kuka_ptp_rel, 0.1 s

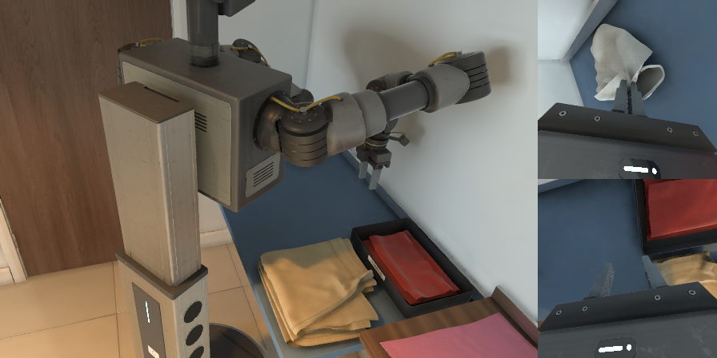R joints 107 33 -124 117 -62 2 22, 465 -251 192, 0 0 -100, -52 -85 0, 50. L joints 83 1 -121 72 -61 -40 95, 665 111 86, 63 23 -74, -70 -25 -67, 4. Torso joints 798. Base. Camera -611 -677 924, 67 49 -56, 62 -78 5

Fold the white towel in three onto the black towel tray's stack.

L: PTP_REL {A1 0.26, A2 0.16, A3 0.12, A4 0.55, A5 -0.20, A6 -0.06, A7 0.13}
L: GRIP(1.8)
